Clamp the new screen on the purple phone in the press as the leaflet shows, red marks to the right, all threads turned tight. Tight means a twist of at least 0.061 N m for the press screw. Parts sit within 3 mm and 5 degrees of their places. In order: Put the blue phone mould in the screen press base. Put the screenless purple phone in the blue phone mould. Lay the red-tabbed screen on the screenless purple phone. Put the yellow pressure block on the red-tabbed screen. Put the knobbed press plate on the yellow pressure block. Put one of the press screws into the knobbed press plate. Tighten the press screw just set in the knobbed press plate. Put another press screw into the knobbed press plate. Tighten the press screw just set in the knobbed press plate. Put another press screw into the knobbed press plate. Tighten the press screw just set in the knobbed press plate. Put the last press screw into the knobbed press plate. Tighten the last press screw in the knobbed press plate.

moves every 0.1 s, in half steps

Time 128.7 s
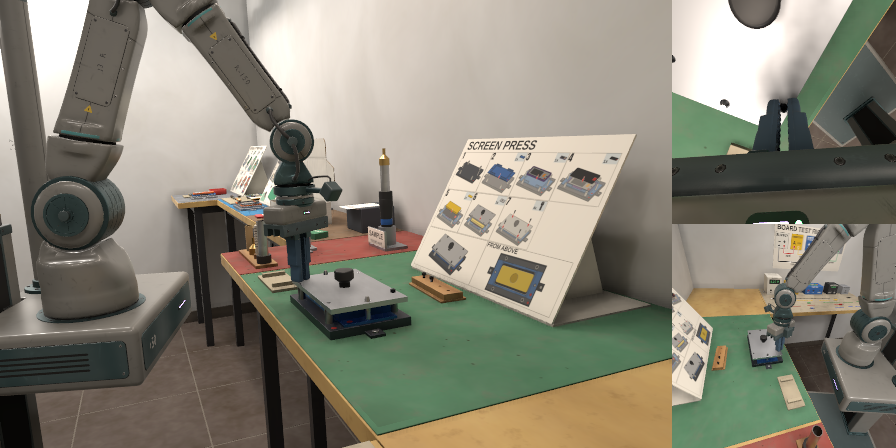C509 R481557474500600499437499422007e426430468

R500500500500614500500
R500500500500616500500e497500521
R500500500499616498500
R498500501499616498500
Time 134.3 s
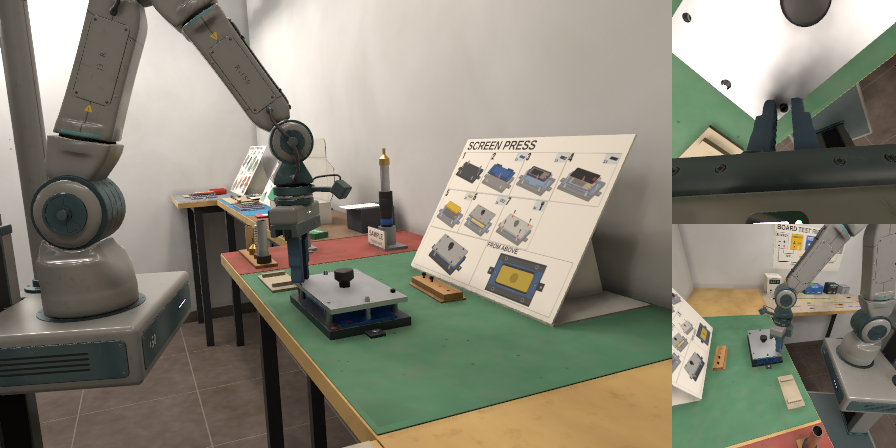C509 R481558474500600499468499405014e426430467

R500498500500534500486
R500498500500568500500
R500500500502592499500
R500500500502604499500
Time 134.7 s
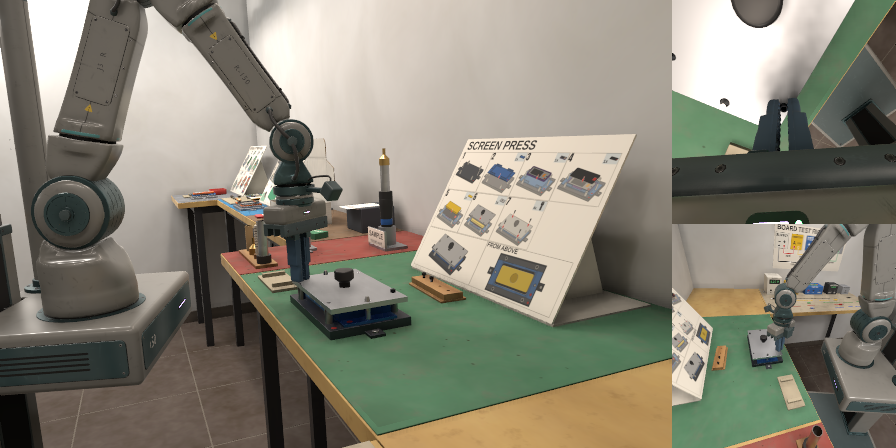C509 R481557474500600499431499428007e426430469

R500500500500610500500
R500500500500612500500
R499500498500612500500
R499500498502612499500
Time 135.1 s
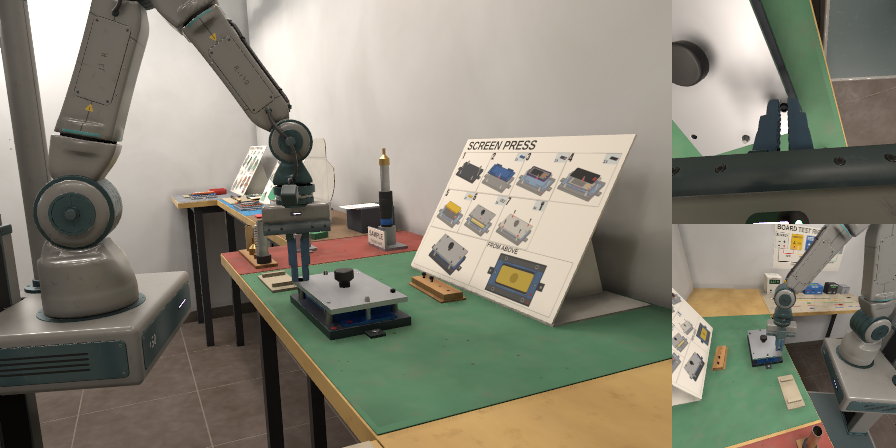C509 R481557474500600499400500503007e425430471

R499500498502612499500
R497500500500612500500e497502521
R497500500501610502500
R497500500501610502500
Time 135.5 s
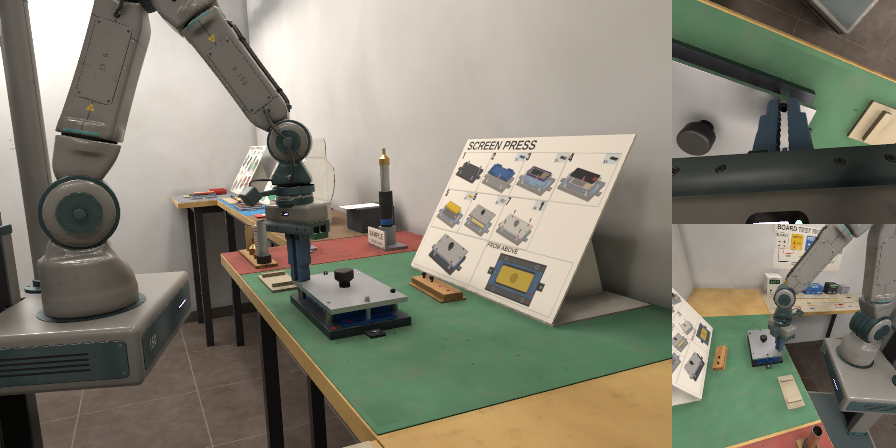C509 R481557474501600499436501576007e425430475

R497500500501612502500
R497500500501612502500
R497500500500612500500
R497500500500612500500
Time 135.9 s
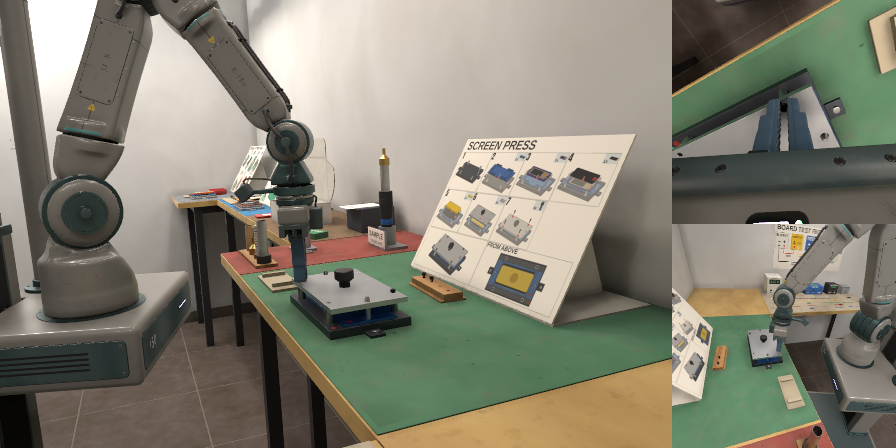C509 R481557474500600499515501599007e425431478

R497502500501612502500
R497502500501612502500e499506527
R497502500500610500500
R497502500500610500500
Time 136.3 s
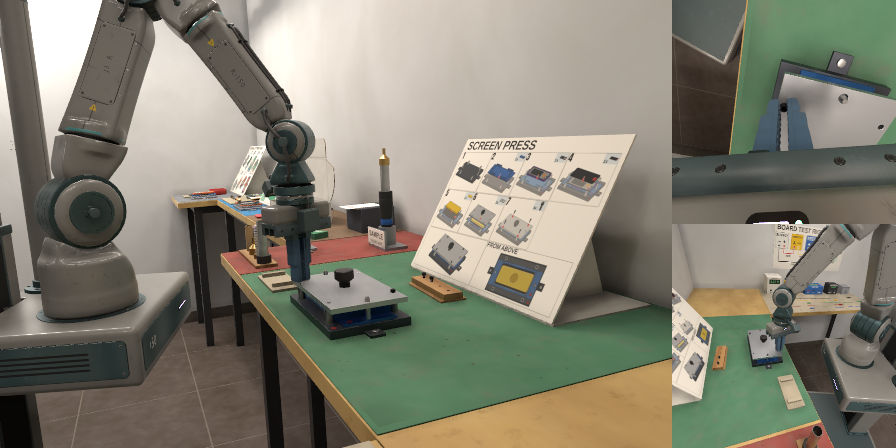C509 R481557474500600499583500555007e424432483

R497502500500612500500
R497502500500608500500
R497502500500586500500e501508531
R497502500501564502500
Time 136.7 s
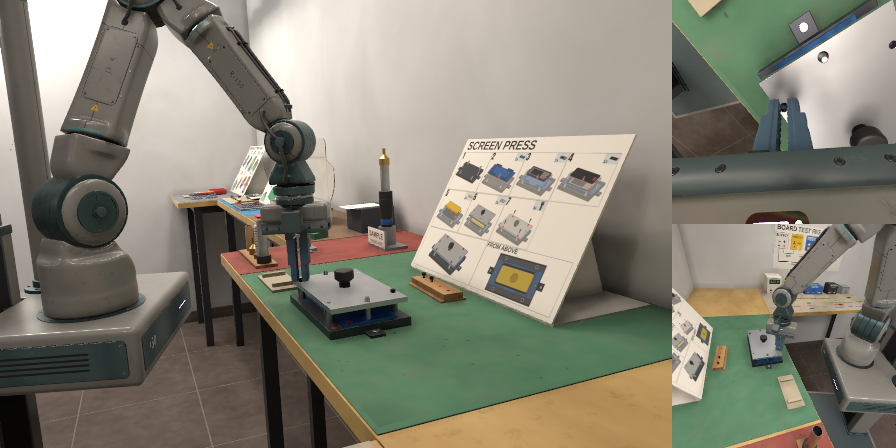C509 R481557474500600499598499482006e424433489

R497502500500554500500
R497502500500552500500
R497502500500550500500
R497502500501550502500
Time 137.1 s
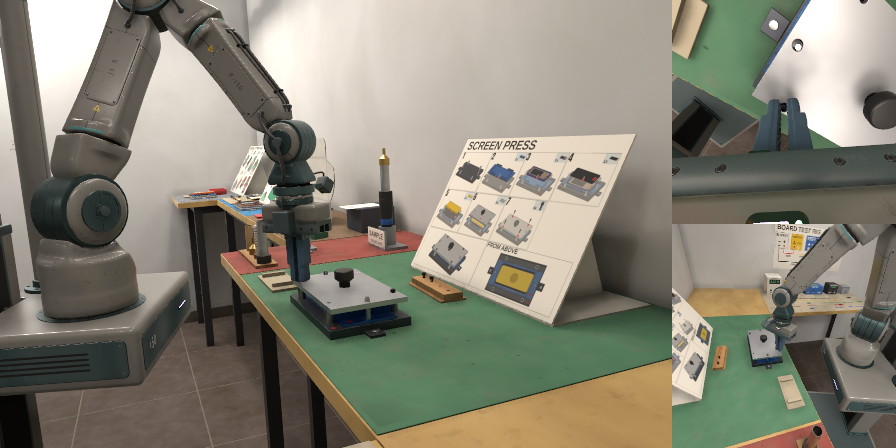C509 R481557474501600499586499449006e424434493

R497502500501552502500
R497502500498552501500
R497502500498550501500
R497502500500550500500
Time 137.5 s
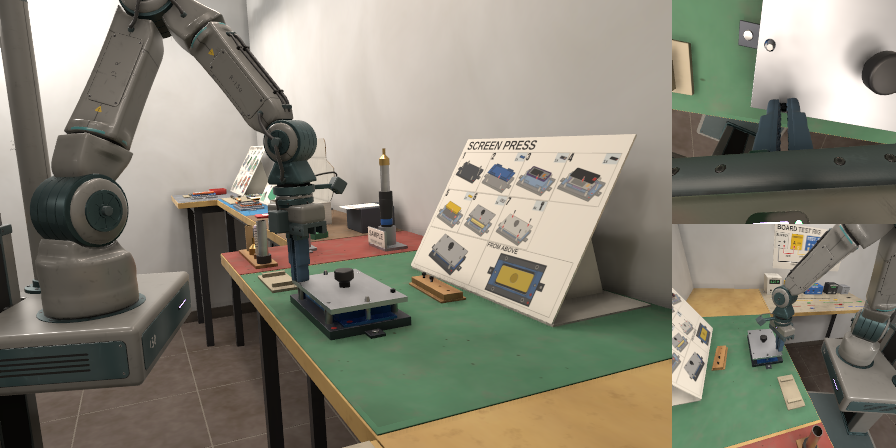C509 R481557474500600499556499417006e424436497

R497504500500550500500
R497504500500550500500
R497504500501552502500
R497504500501552502500
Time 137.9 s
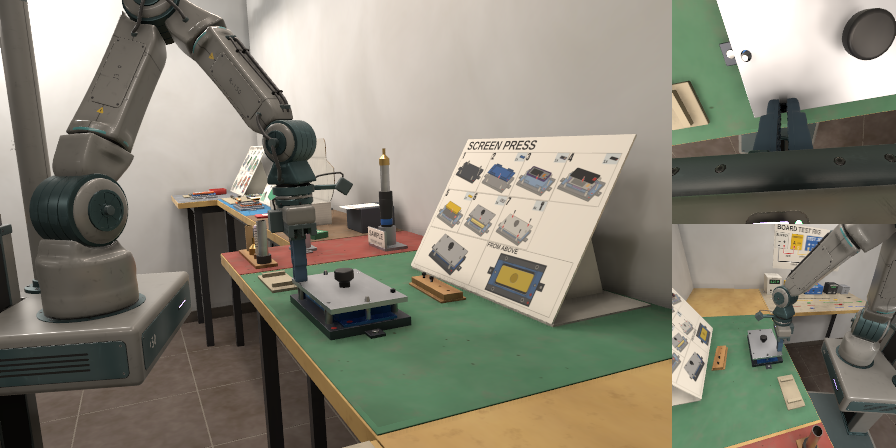C509 R481557474501600500520500402006e423438502

R497504500498550501500e501520538
R497504500498546501500
R497504500498530501500
hold
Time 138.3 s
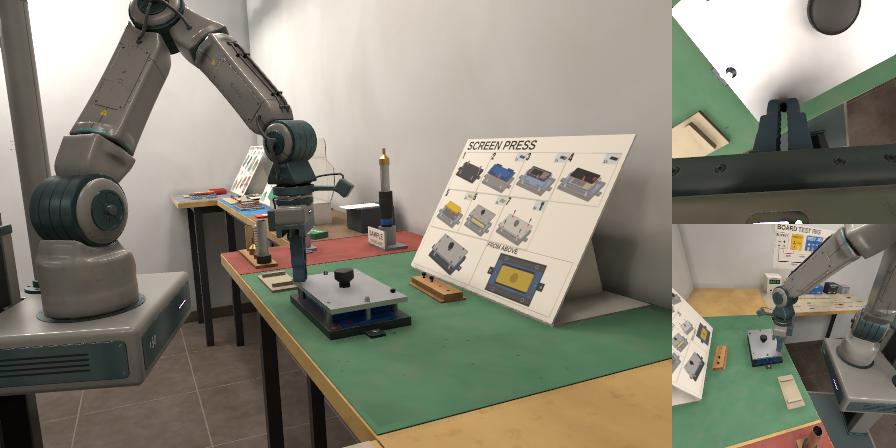C509 R481557474501600499489499401006e423441509

hold
R500500500500500500500
hold
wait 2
R500500500500500500510
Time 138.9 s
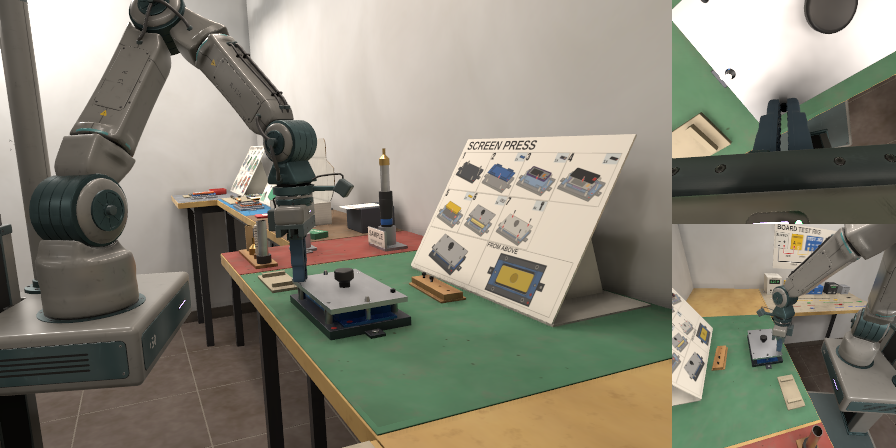C509 R481557474501600499487499401007e423441509

R500500500500500500507
R500500500500496500500
R499502498501472502500
R497502500501442502500
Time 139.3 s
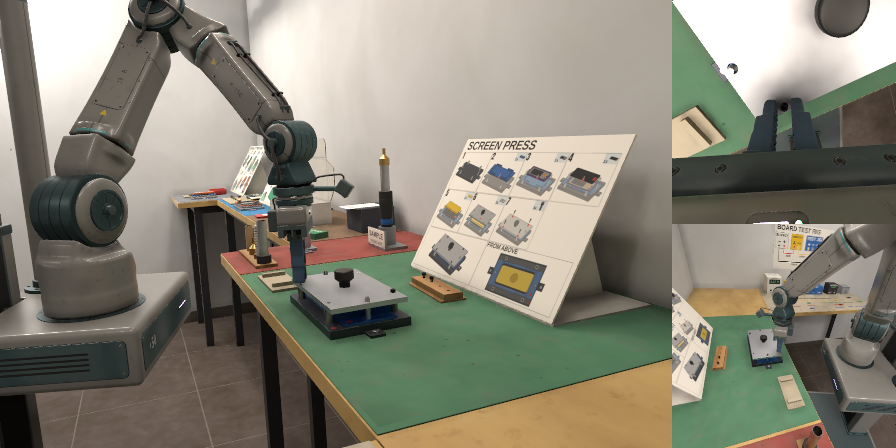C509 R481558474500600499501499400013e424440507

R500502500500416500500
R498500501500398500500
R500500500500392500500
R500500500500390500500
